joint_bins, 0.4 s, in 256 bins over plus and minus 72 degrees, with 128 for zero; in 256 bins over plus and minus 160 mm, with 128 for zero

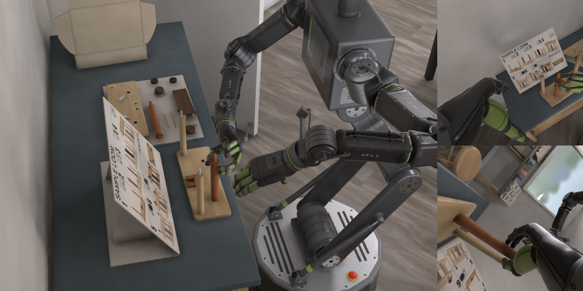R joints 45 15 -77 91 -45 8 0, 446 198 150, 74 67 -1, -67 74 -2, 30, tips 15 25 124, 24 70 125, 6 70 125, -10 41 57, -22 41 51. L joints 70 107 -61 114 110 -55 7, 376 424 299, 4 -27 -96, -99 8 -7, 96, tips 15 12 123, 21 -106 124, 4 -106 125, -13 -107 122, -28 -104 102. Torso joints 448. Base. Camera 684 1453 1410, -14 -72 -68, -98 20 0

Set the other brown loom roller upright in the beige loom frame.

127 131 127 132 128 127 128 113 128 128 128 128 126 128 128 128 128 128 128 131 128 128 130 128 128 128 128 128 128 128 255 128 128 128 128 128 128 128 128 128 128 128 128 128 128 128 128 128 128 128
